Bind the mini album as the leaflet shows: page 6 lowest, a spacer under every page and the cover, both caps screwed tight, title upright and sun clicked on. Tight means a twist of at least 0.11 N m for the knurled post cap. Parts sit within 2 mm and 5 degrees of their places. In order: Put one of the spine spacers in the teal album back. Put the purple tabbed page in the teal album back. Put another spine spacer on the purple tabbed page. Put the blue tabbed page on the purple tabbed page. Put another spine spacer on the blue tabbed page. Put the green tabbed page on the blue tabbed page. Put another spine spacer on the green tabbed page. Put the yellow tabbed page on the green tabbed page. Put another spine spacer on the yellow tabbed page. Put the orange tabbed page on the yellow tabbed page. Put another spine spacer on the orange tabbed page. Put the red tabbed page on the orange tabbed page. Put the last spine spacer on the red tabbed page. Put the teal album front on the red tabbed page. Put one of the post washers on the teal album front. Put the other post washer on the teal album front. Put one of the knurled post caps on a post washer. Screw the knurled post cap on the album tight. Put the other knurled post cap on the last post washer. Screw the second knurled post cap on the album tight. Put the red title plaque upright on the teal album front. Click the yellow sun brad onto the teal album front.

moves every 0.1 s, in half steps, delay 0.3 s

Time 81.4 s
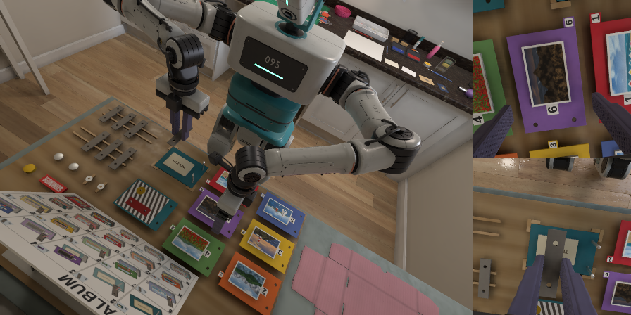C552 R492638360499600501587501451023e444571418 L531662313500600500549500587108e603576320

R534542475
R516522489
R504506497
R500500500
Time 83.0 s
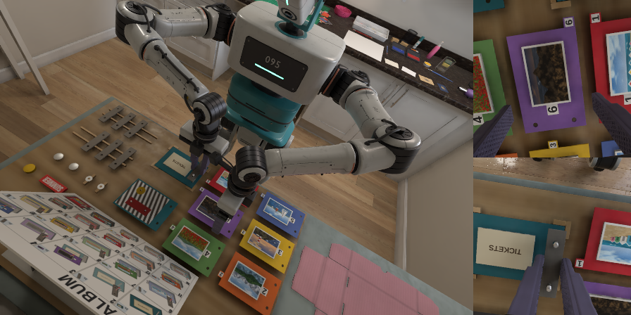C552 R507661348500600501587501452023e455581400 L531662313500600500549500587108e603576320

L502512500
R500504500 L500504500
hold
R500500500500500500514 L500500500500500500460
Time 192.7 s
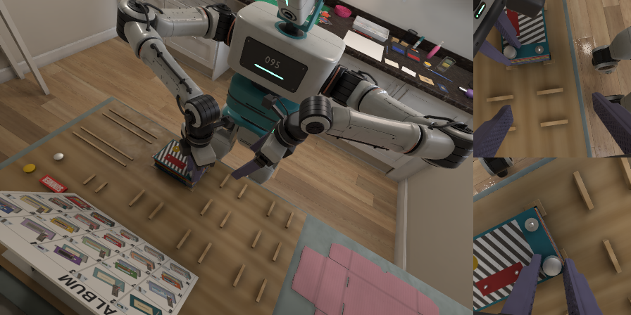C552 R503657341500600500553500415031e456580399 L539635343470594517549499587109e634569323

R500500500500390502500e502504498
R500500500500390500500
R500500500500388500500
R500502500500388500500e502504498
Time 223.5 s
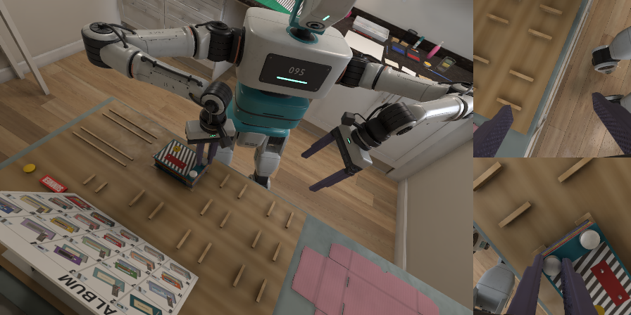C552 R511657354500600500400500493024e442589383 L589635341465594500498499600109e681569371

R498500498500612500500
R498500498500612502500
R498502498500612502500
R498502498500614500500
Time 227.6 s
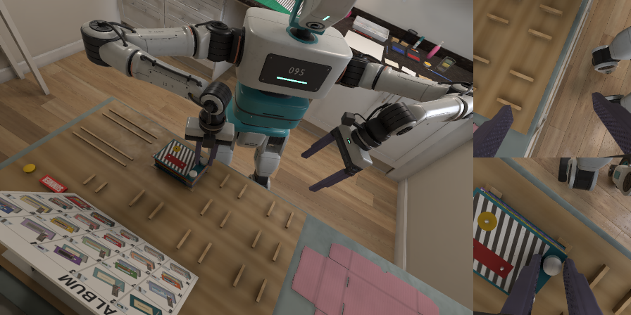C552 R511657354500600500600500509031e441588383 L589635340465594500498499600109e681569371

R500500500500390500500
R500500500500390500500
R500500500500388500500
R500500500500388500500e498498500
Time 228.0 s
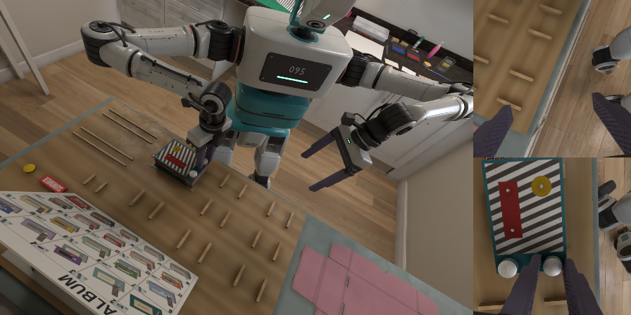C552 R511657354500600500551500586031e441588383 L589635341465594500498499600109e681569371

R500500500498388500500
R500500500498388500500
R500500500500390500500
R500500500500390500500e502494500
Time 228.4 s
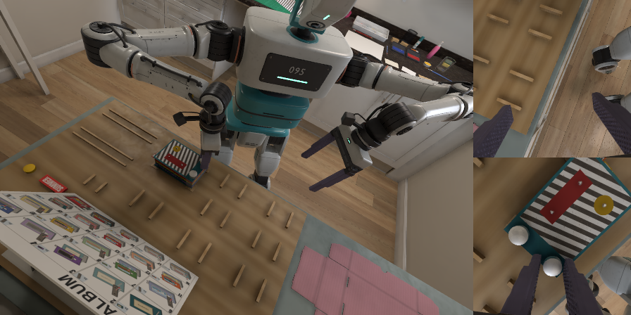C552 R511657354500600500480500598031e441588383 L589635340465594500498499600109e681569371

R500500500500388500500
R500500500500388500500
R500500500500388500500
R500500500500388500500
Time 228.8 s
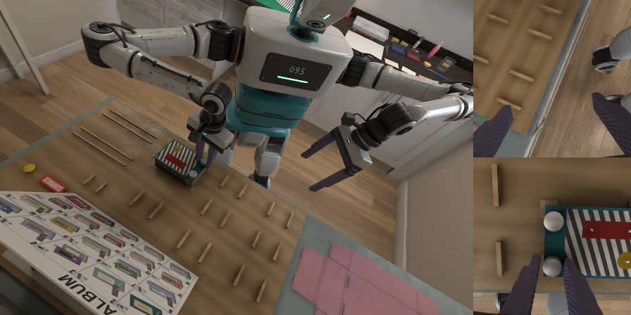C552 R511657354500600500409500542031e442588383 L589635341465594500498499600109e681569371

R500500500500388500500e496496503
R500500500500390500500
R498500500500396500469
R500500500500432500500
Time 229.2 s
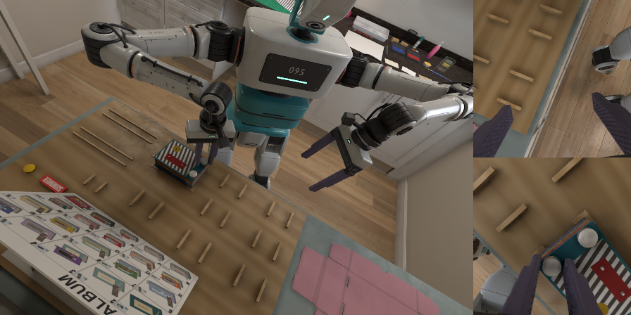C552 R511657354500600500408500460031e442589383 L589635340465594500498499600109e681569371

R500500500500474500500
hold
R498500498500500500500
hold
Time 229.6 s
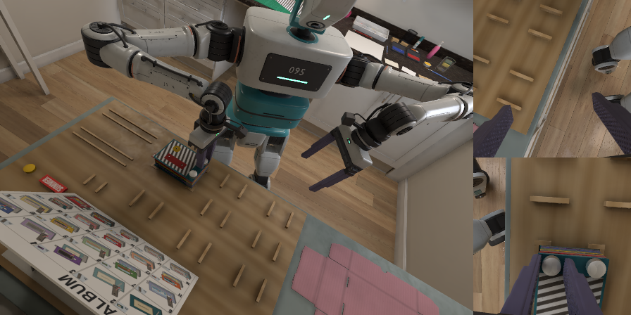C552 R511657354500600500448500414026e442589383 L589635341465594500498499600109e681569371

hold
hold
hold
R500500498500544500500
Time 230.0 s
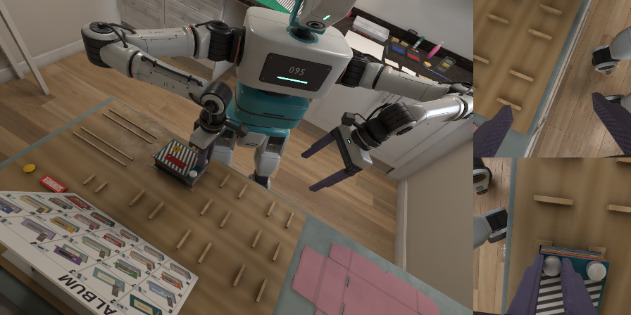C552 R511657354500600500449500414024e441589383 L589635341465594500498499600109e681569371

R500500498500588500500
R500500498500604500500e500496500
R500500498500604500500
R500500498500604500500
R500500498500604500500
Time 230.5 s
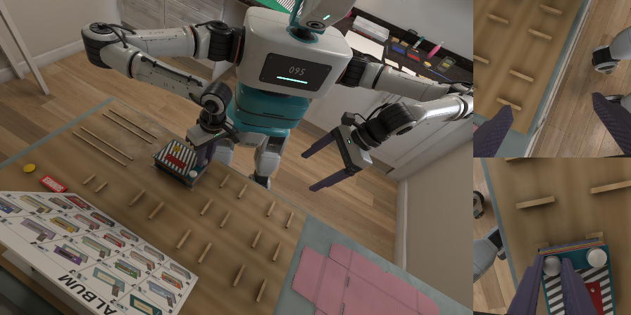C552 R511657354500600500413500450024e441589383 L589635341465594500498499600109e681569371

R500500498500604500500e498496502
R500500498498604500500
R500500498498604500500
R500500498500604500500
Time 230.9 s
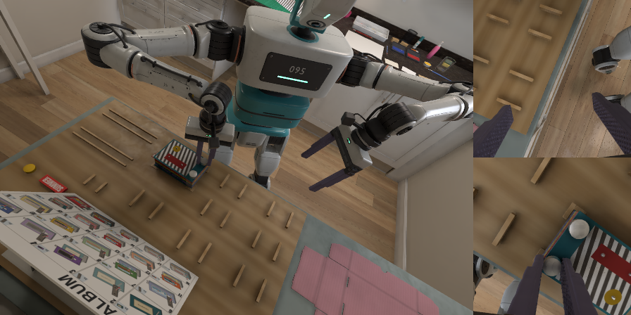C552 R511657354500600500403500526024e441589383 L589635341465594500498499600109e681569371

R500500498500604500500e500496500
R500500498500604500500
R500500498500604500500
R500500498500604500500
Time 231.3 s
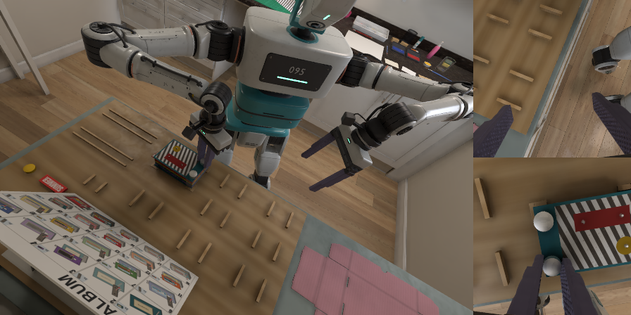C552 R511657354500600500449500586024e441589383 L589635341465594500498499600109e681569371

R500500498500604502500e500494498
R500500498500604502500
R500500498500604500500
R500500498500604500500
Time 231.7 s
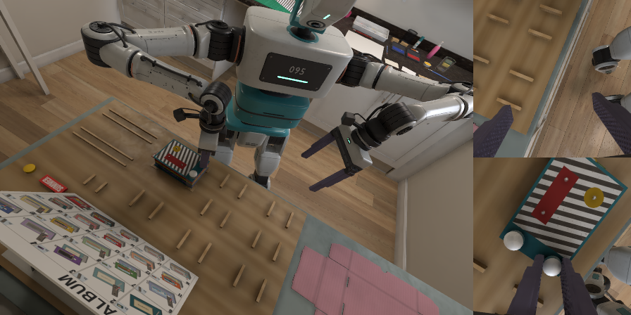C552 R511657354500600500525500597024e441588383 L589635341465594500498499600109e681569371

R500500498500604500500
R500500498500604500500e498492502
R500500498500604500500
R500500498500606500500
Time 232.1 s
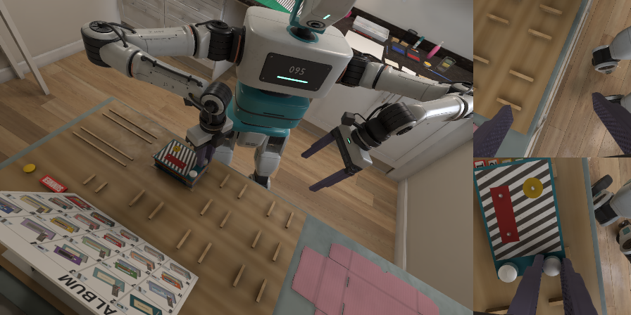C552 R511657354500600500586500551024e441589383 L589635341465594500498499600109e681569371

R500500498498604500500
R500500498498604500500
R500500498500604500500
R500500498500604500500e500494500
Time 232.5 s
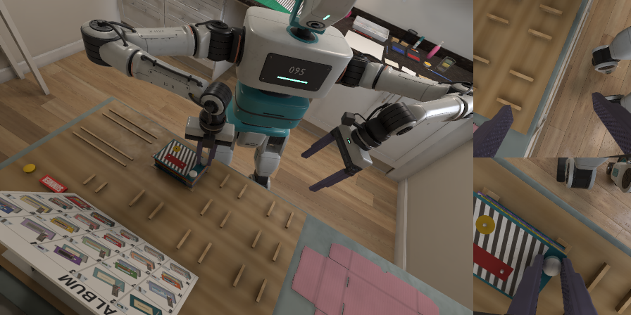C552 R511657354500600500599500485024e441588383 L589635341465594500498499600109e681569371

R500500498500604500500
R500500498500604500500
R498500498500604500500
R498500498500598500514
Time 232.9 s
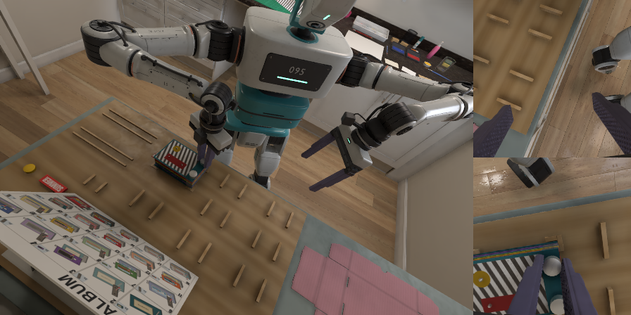C552 R511657354500600500552500414024e442588383 L589635341465594500498499600109e681569371

R498500498500564500507
R500500498500526500500e500492500
hold
hold
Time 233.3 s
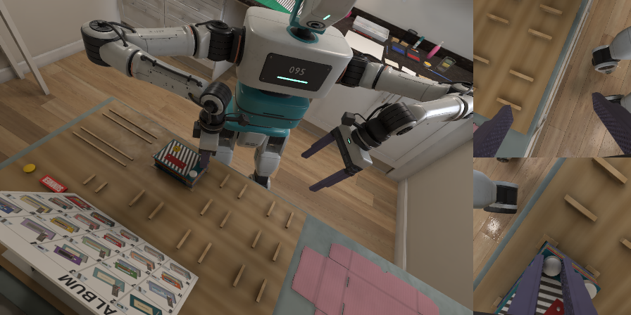C552 R511657354501600500488500401024e441588384 L589635341465594500498499600109e681569371

hold
hold
hold
hold
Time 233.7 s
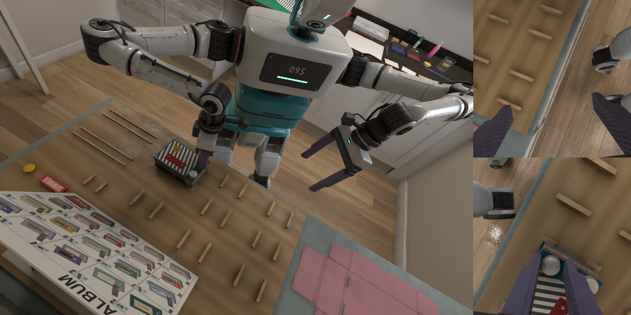C552 R511657354501600500486500401031e441587383 L589635341465594500498499600109e681569371

R500500500500454500500
R500500500500408500500
R500500500498390500500
R500500500498388500500
R500500500500388500500e500496500
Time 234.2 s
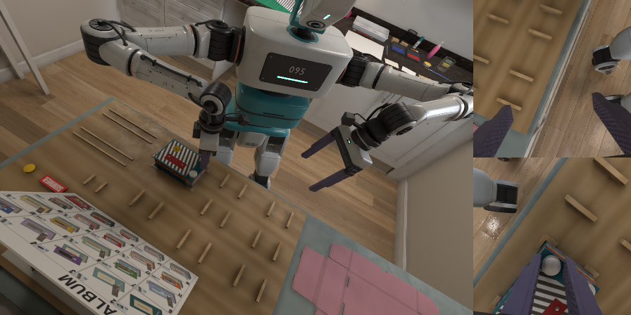C552 R511657354500600500519500402031e441588383 L589635341465594500498499600109e681569371

R500500500500388500500
R500500500500388500500
R498502502500390502500
R500500500500390502500e503498495
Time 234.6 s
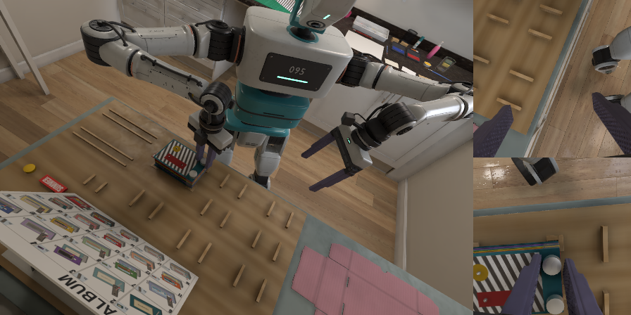C552 R511657354500600500580499440031e441588383 L589635341465594500498499600109e681569371

R500500500500388500500
R500500500500388500500
R500500500500390500500
R500500500500390500500e500496500
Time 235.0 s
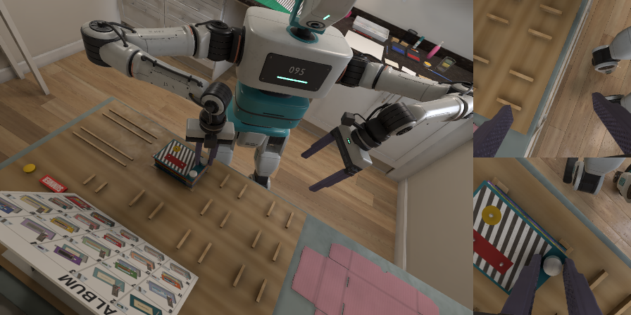C552 R511658354500600500598500519031e442588383 L589635341465594500498499600109e681569371

R500500500500388500500
R500500500500388500500
R500500500500388500500
R500500500500388500500e500496500
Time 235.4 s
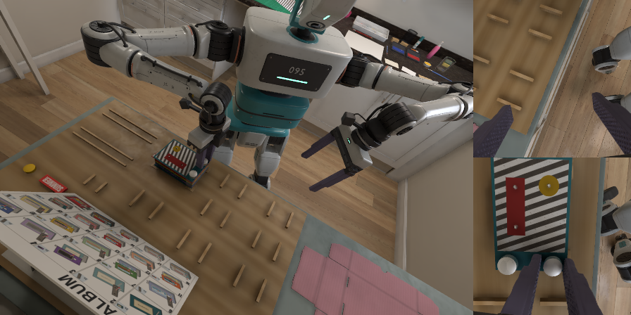C552 R511658354500600500552500586031e441588383 L589635340465594500498499600109e681569371

R500500500500390500500
R500500500500390500500
R500500500500388500500
R500500500500388498500
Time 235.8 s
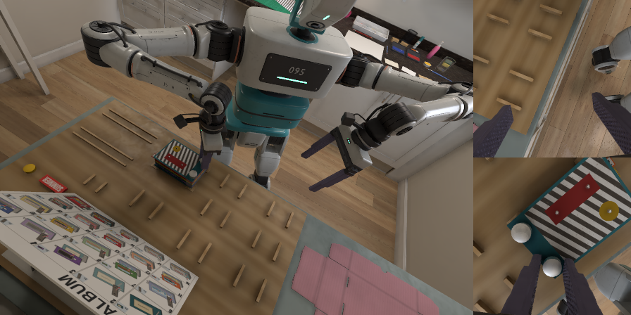C552 R511658354500600500461500592031e442588383 L589635341465594500498499600109e681569371

R500500500500388500500e500496500
R500500500498390500500
R500500500500390500500
R500500500500388500500
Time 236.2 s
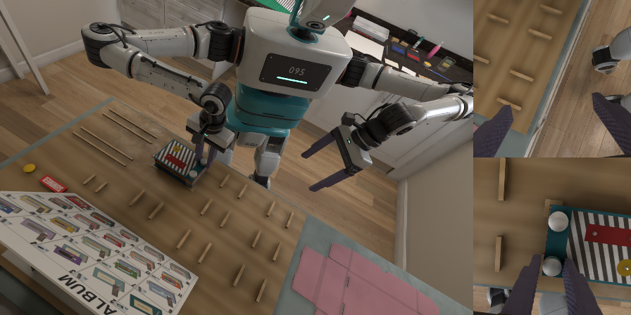C552 R511658354500600500405500532031e442589383 L589635341465594500498499600109e681569371

R500500500500388500500e496496503
R500500500500390500500
R500500500500396500469
R500500500500432500500
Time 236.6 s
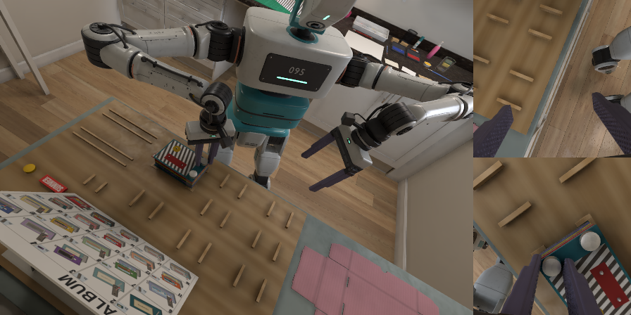C552 R511658354500600500413500451031e442589383 L589635340465594500498499600109e681569371

R500500500500474500500
hold
hold
R500500498500500500500
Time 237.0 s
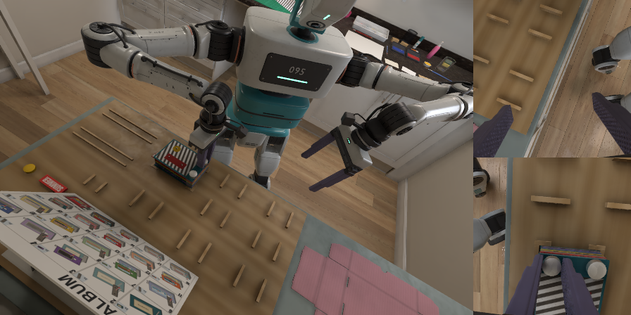C552 R511658354500600500447500415024e441589383 L589635341465594500498499600109e681569371

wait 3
R500500498500546500500
R500500498500592500500
R500500498500610500500e496492503
R500500498500612500500
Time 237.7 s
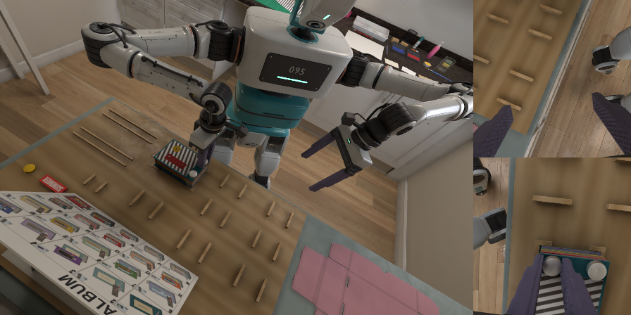C552 R511658354500600500445500417024e442589383 L589635341465594500498499600109e681569371

R500500498500614500500
R500500498500614500500
R500500498498612500500
R500500498498612500500
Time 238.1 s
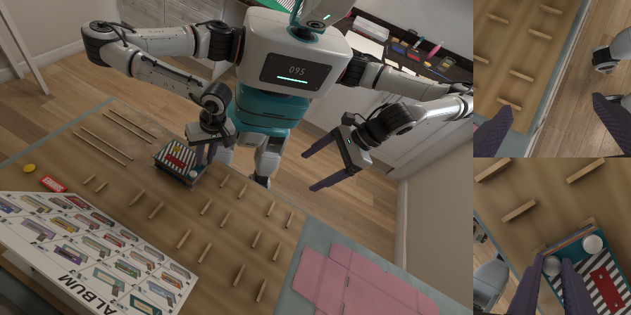C552 R511658354500600500401500483024e442589383 L589635341465594500498499600109e681569371

R500500498500612500500e502494500
R500500498500612500500
R500500498500612500500
R500500498500612500500
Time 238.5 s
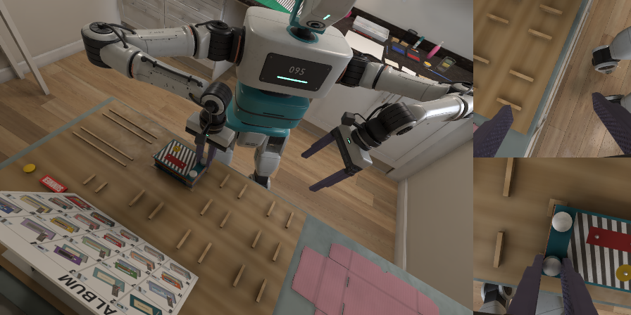C552 R511658354500600500422500562024e441589383 L589635341465594500498499600109e681569371

R500500498500612500500e500498500
R500500498500610500500
R500500498500610500500
R500500498500612502500e500496498
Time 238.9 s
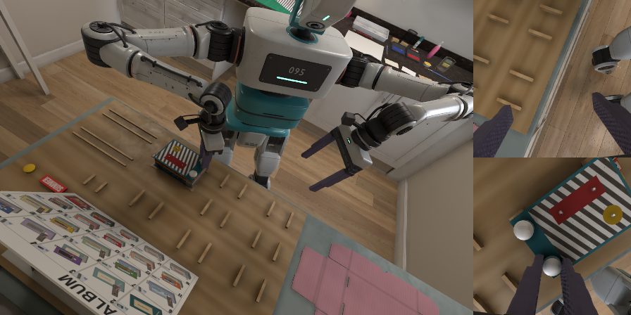C552 R511658354500600500484500599024e441589383 L589635341465594500498499600109e681569371

R500500498500612502500
R500500498500612500500
R500500498500612500500
R500500498500612500500e498492502
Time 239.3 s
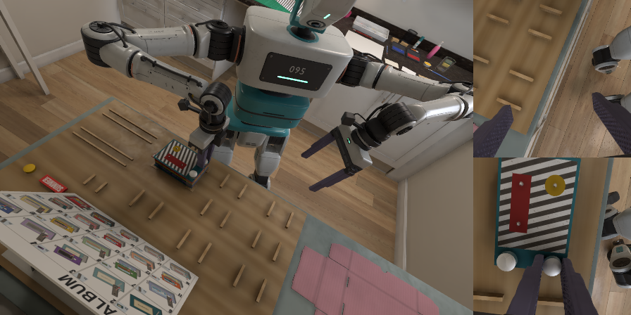C552 R511658354500600500570500571024e442588383 L589635341465594500498499600109e681569371

R500500498498610500500
R500500498498610500500
R500500498500612500500
R498500498500612500500
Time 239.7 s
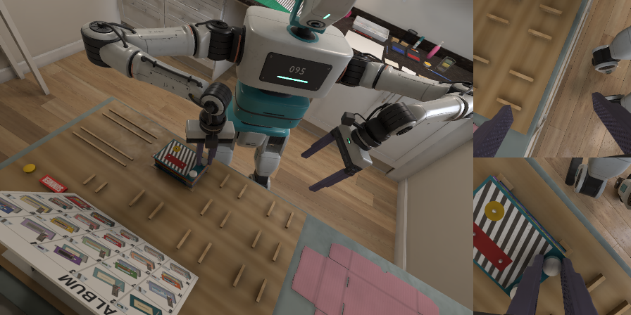C552 R511658354500600500600500496024e441588383 L589635341465594500498499600109e681569371

R498500498500612500500
R500500498500612500500e502492500
R500500498500612500500
R498500498500604500514
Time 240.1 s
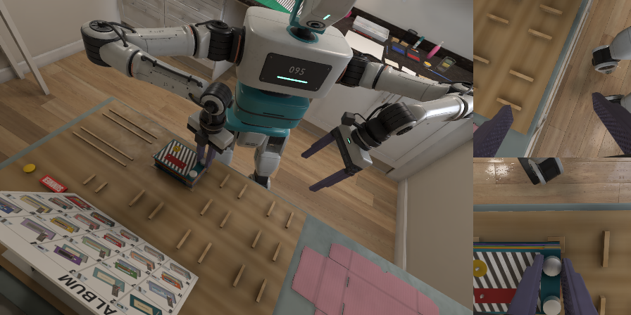C552 R511658354500600500564500423024e441588383 L589635341465594500498499600109e681569371

R498500498500566500507
R498500498500526502500
hold
hold
